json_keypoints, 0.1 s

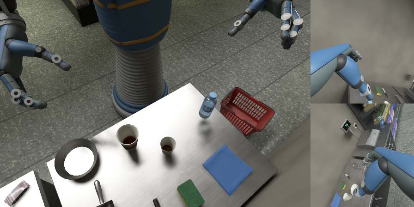R 507 -615 322, 76 49 -42, 35 -86 -36, 121, tips 27 2 198, 37 149 200, 7 150 200, -22 150 194. L 752 84 389, 34 -83 -44, -91 -18 -37, 154, tips 26 17 196, 37 -167 198, 7 -168 200, -22 -169 194. Camera 1017 -562 797, -45 33 -83, 57 82 2
{"right": {"points": [415.3, -674.2, 372.6, 482.0, -554.4, 348.2, 532.1, -676.1, 296.8], "thumb": [26.7, 2.2, 198.1], "index": [37.0, 148.7, 199.9], "middle": [7.1, 150.1, 199.5], "ring": [-22.0, 150.4, 193.7]}, "left": {"points": [710.8, 183.2, 442.0, 672.9, 68.5, 356.3, 831.0, 99.1, 421.2], "thumb": [26.4, 17.3, 196.4], "index": [37.1, -167.1, 198.5], "middle": [7.0, -167.7, 199.6], "ring": [-22.1, -168.6, 193.6]}}

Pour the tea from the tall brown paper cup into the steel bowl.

{"right": {"points": [432.5, -636.8, 320.3, 499.8, -519.0, 299.1, 554.1, -633.1, 256.8], "thumb": [26.7, 10.2, 199.1], "index": [37.0, 143.7, 199.9], "middle": [7.1, 148.1, 199.5], "ring": [-22.0, 148.2, 193.7]}, "left": {"points": [710.9, 183.3, 441.8, 673.0, 68.4, 356.2, 831.0, 99.1, 421.3]}}
